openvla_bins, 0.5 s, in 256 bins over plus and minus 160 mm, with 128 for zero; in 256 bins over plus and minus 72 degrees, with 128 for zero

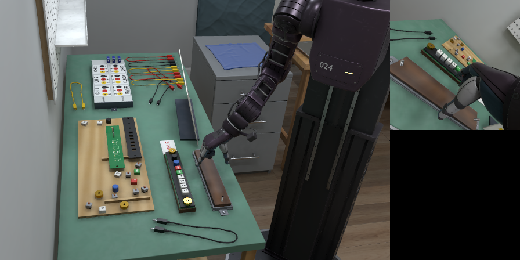R 54 102 1372, -7 85 53, -97 6 -23, 60, tips 13 -9 104, 13 88 104, 5 38 72, -9 35 72, -18 34 75. Base. Camera 896, 7 -84 -54

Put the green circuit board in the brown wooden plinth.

123 120 127 128 128 128 152 128 136 127 127 118 124 128 128 125 128 129 125 127 129 122 128 128 128
